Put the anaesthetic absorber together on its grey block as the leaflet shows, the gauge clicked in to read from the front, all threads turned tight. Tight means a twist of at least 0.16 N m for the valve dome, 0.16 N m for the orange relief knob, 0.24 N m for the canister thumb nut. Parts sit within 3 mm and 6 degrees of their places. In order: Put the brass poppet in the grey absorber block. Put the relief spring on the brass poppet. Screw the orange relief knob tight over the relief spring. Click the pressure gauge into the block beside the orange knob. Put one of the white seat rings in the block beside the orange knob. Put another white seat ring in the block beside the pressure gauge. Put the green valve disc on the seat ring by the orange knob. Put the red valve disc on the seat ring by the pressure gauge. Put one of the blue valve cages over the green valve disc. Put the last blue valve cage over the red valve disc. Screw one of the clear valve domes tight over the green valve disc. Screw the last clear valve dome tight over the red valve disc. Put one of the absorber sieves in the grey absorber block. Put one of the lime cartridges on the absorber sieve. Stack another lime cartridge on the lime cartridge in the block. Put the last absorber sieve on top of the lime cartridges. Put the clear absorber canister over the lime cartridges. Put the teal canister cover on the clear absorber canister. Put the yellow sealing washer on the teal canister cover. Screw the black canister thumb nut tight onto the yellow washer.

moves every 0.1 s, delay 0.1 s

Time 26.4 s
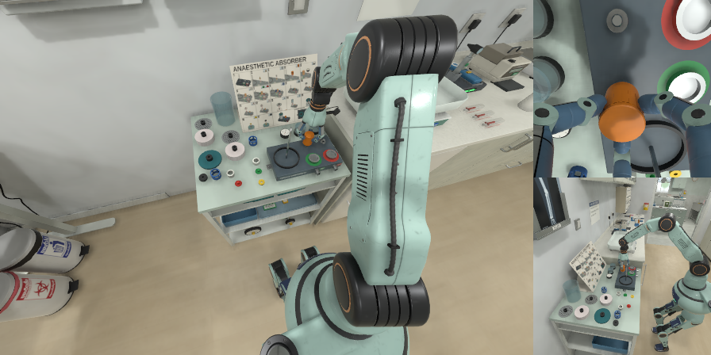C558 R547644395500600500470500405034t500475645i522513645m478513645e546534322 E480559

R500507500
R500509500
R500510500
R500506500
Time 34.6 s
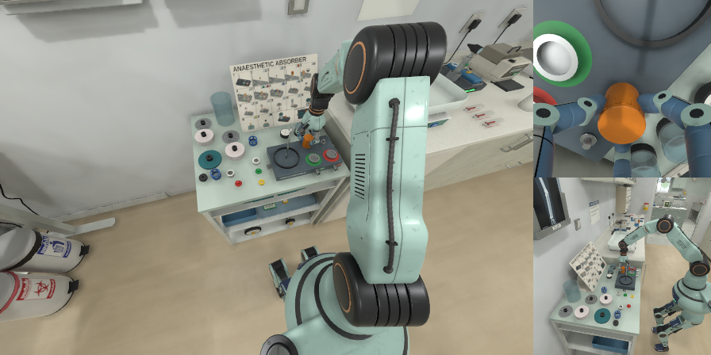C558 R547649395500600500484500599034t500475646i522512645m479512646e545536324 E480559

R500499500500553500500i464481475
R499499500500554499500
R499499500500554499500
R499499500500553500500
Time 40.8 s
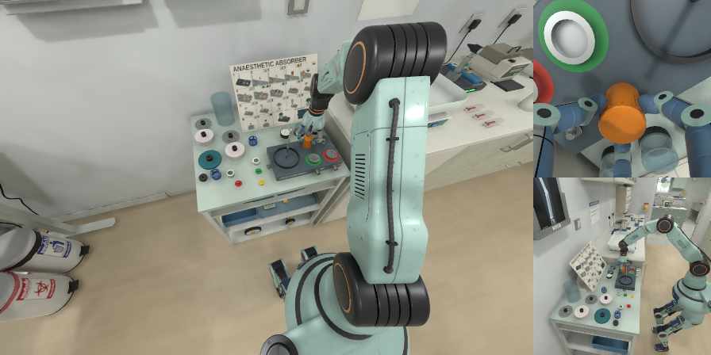C558 R547649395500600500455500589034t500475646i522513646m479513646e545536324 E480559

R499499500500553500500
R499499501500553500500
R500499501500552499500
R500499501500554499500
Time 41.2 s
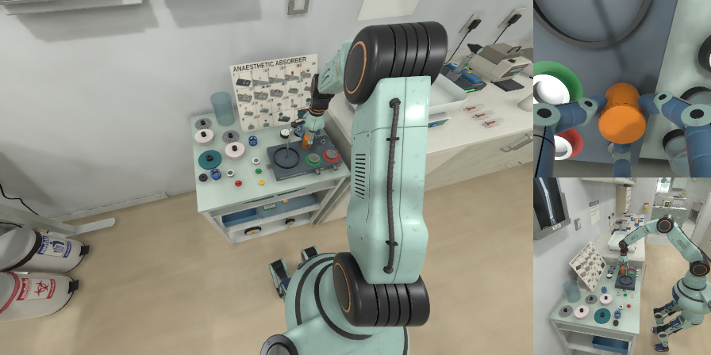C558 R547649395500600500533500594034t500475646i522513646m478513646e545536324 E480559

R500499501500553500500
R500499501500554500500
R500499501500554500500
R500499501500553499500
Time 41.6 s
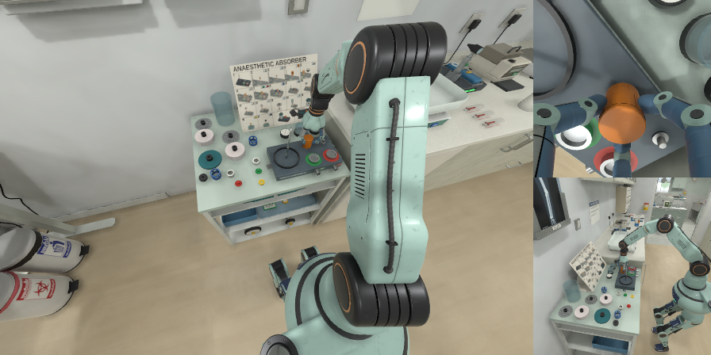C558 R547649395500600500592500540034t500475646i521513646m478513646e546536324 E480559

R500499500500553499500
R500499500500553500500
R500499501500554500500
R500499501500554499500
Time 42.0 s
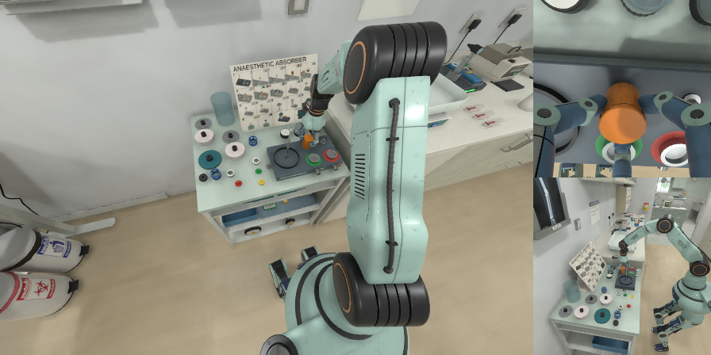C558 R547649395500600500592500461034t500475646i522513646m478513646e545536324 E480559

R500499500500553499500
R500499500500553500500
R500499500500550500500t500523489i472483483m528483482
R500499500500530500500t500508497i490494496m510494496
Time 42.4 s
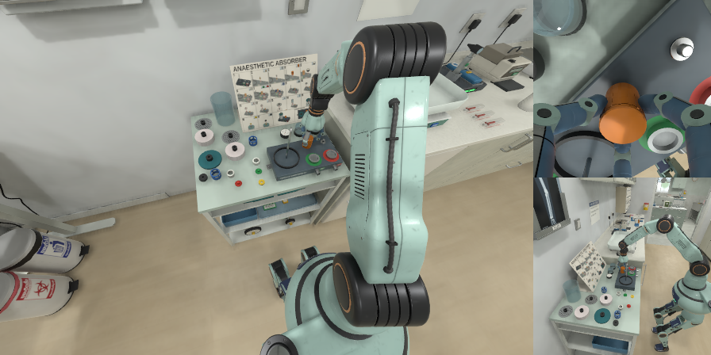C558 R547649395500600500536500407034t500475646i522513646m479513646e545536324 E480559

R500499500500511500500t500499500i501500500m499500500
Rt500497500i502501500m498501500
Rt500496500i503502500m496502500
Rt500494500i505503500m494503500
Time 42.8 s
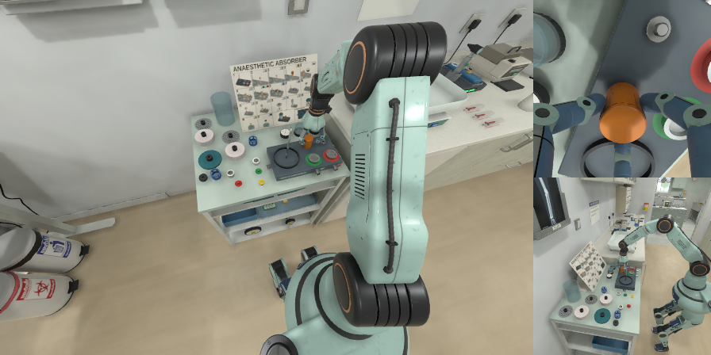C558 R547649395500600500518500402040t500472646i524515646m476515646e545536324 E480559

hold
Ri503501500m497501500
R500500500500496500500
R500500500500477500500
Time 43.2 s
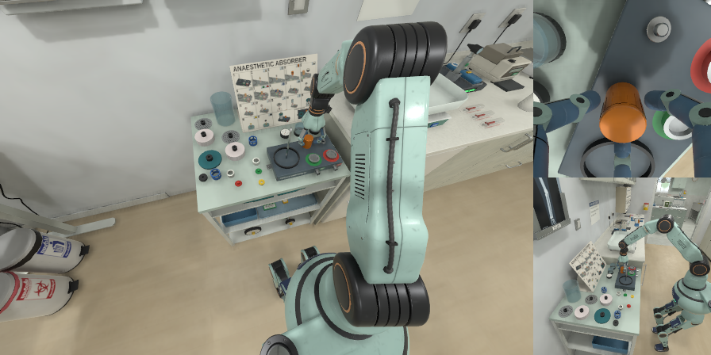C558 R547649395500600500519500402051t500467646i529517646m471517646e545536324 E480559

R500499500500457500500
R500499500500448500500
R500499500500446500500
R500499500500447501500
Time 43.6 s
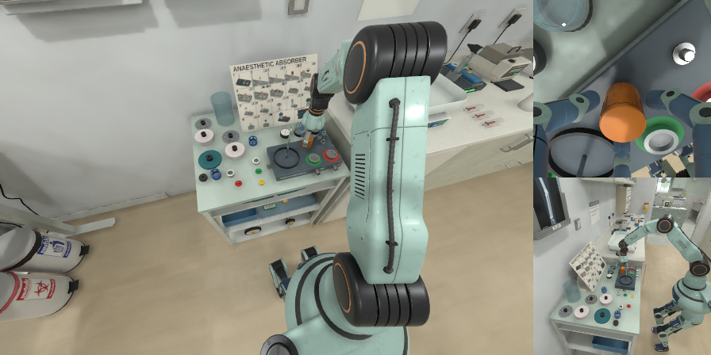C558 R547649395500600500574500432051t500467646i529517646m471517646e545536324 E480559

R500500500500446501500
R500500500500447500500
R500500500500446500500
R500500500500446500500
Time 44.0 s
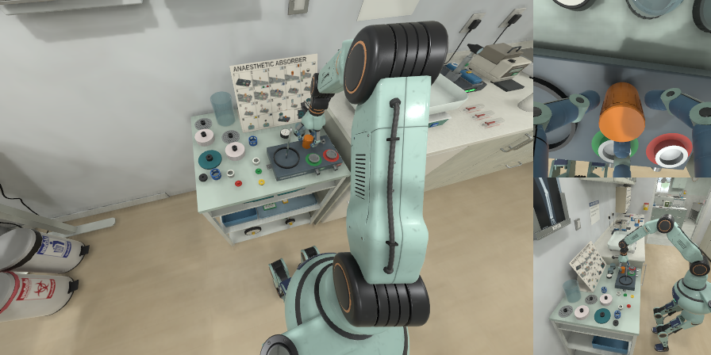C558 R547649395500600500600500508051t500467646i529517646m471517646e545536324 E480559

R500500500500446501500
R500500500500447501500
R501500500500447500500
R500500500500446500500
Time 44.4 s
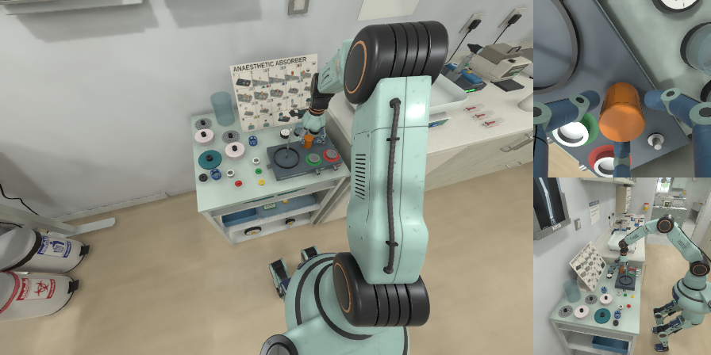C558 R547649395500600500562500578051t500467646i529517646m471517646e546536324 E480559

R500500500500446500500
R500500500500446500500
R500500500500446500500
R500500500500446501500
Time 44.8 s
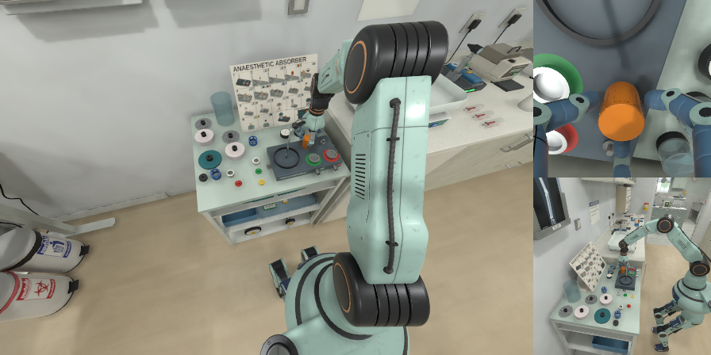C558 R547649395500600500484500599051t500467646i529517646m471517646e545536324 E480559

R500500500500446501500
R500500500500447500500
R500500500500446500500
R500501500500446500500
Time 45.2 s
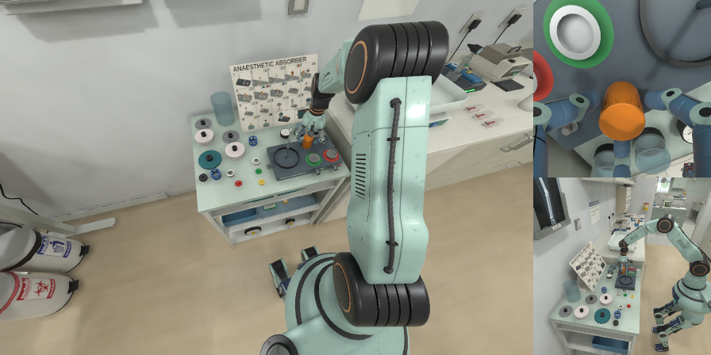C558 R547649395500600500417500556051t500467646i529517646m471517646e546536324 E480559

R500501500500446500500
R500501500500446500500
R500501500500449500500t500504500i496498500m504498500
R500501500500469500500
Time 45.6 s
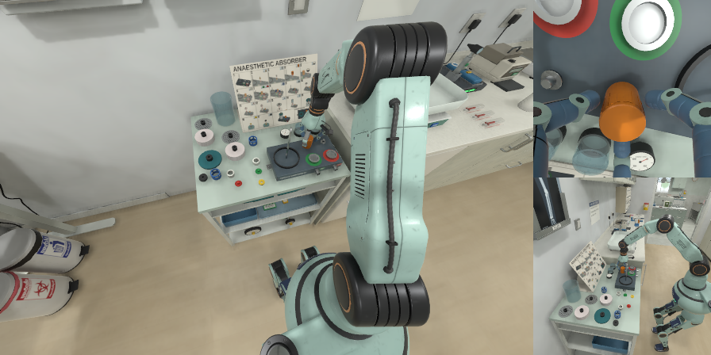C558 R547649395500600500403500478050t500467646i529517646m471517646e546536324 E480559

Rt500504500i496498500m504498500
Rt500504500i496498500m504498500
Rt500504500i496498500m504498500
Rt500504500i496498500m504498500
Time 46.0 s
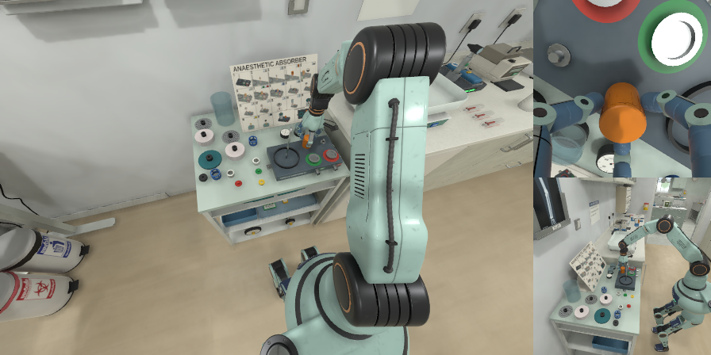C558 R547649395500600500408500461039t500473646i524514646m476514646e545536324 E480559

Rt500501500i499499500m501499500
Rt500512495i485491493m515491493
Rt500523488i471483482m529483482
Rt500530483i463479473m537479473
Ri464479474m536480474
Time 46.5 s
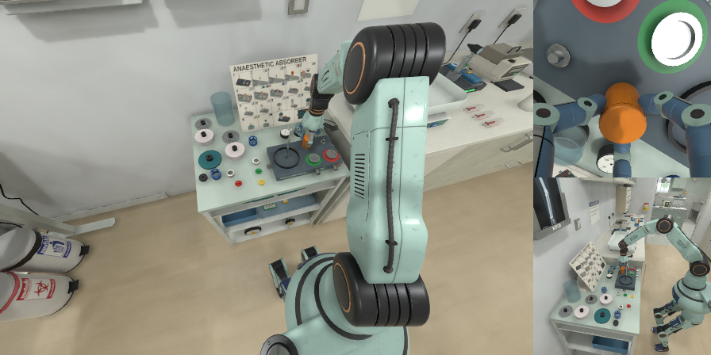C558 R547649395500600500408500461034t500476645i522513646m478513646e545536324 E480559

hold
Rt500523489i470482481m530483481
Rt500520491i474484485m526485485
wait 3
R500499500500523500500
R500499500500546500500
R500499500500554500500t500522490i472484483m527484483
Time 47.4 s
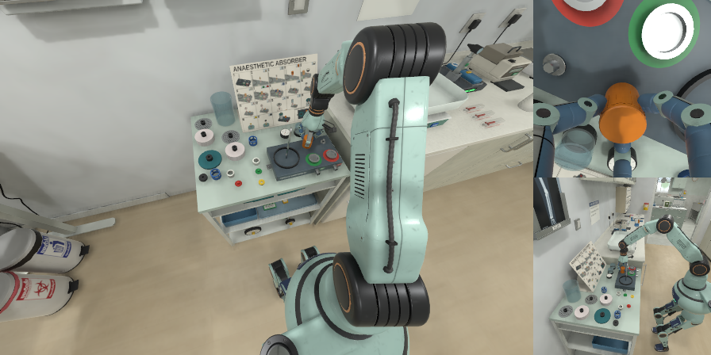C558 R547649395500600500400500494034t500475646i522513646m479513646e546536324 E480559

R500499500500555499500t500525487i468482479m530482479
R499499500500556499500t500528485i465481476m533480476
R499499500500555500500t500529484i464480474m535479474
R500499500500556500500m535480475
